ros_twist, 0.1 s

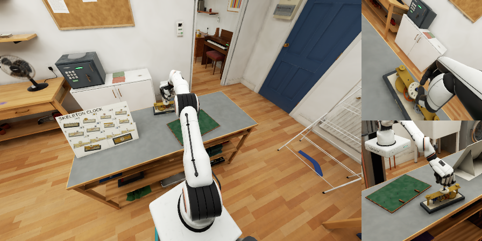R 865 -244 126, 0 0 -100, 99 15 0, 0, tips 25 51 155, 26 78 158, 10 63 91, -15 60 82, -31 58 74. Camera 12 113 783, 60 -36 -72, -52 -86 0

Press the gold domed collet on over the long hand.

twist: {linear: {x: -0.003, y: -0.007, z: -0.030}, angular: {x: 0.00, y: 0.00, z: 0.00}}
gripper: {position: 0.000}
thumb: {thumb_x: 0.000, thumb_y: 0.000, thumb_z: 0.000}
index: {index_x: 0.000, index_y: 0.000, index_z: 0.000}
middle: {middle_x: 0.000, middle_y: 0.000, middle_z: 0.000}
ring: {ring_x: 0.000, ring_y: 0.000, ring_z: 0.000}
little: {little_x: 0.000, little_y: 0.000, little_z: 0.000}
